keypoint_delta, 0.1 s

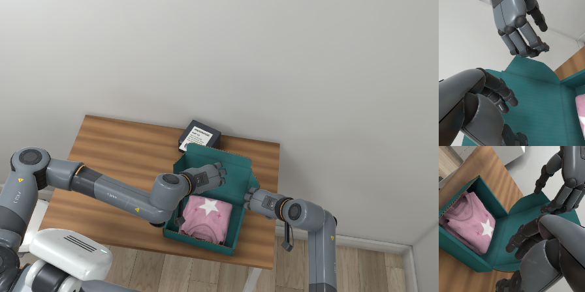R 210 1138 605, 12 91 40, -91 -6 42, 41, tips 17 18 124, 26 76 125, 6 76 125, -15 76 121. L 47 1090 667, 0 83 56, -94 19 -27, 41, tips 17 -18 124, 26 -76 124, 6 -76 124, -15 -76 121. Base. Camera 1323, 6 81 59, 100 -8 0

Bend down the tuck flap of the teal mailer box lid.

R521493506493511470491508484t500500500i500500500m500500500r500501500 L502483504499508485502502499t500500500i500500500m500500500r500500500 B500500500
